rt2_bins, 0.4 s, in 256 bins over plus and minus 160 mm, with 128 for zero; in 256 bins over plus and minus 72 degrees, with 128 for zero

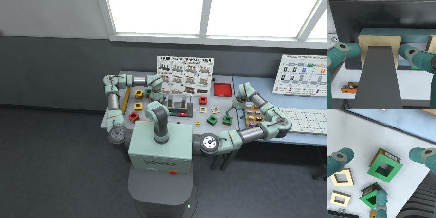R 427 -448 93, 1 0 -100, -98 20 -1, 85, tips 0 -51 147, 44 25 147, -44 25 147. L 477 96 64, -2 1 -100, 51 -86 -2, 55, tips 0 35 147, 34 -21 147, -27 -16 146. Base. Camera -364 -79 1175, 58 9 -81, 11 -99 -3

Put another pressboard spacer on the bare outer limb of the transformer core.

0 128 128 128 128 128 128 101 128 128 128 128 128 128 128 128 128 128 128 127 128 128 128 141 128 135 129 135 122 129 124 126 128 128 128 128
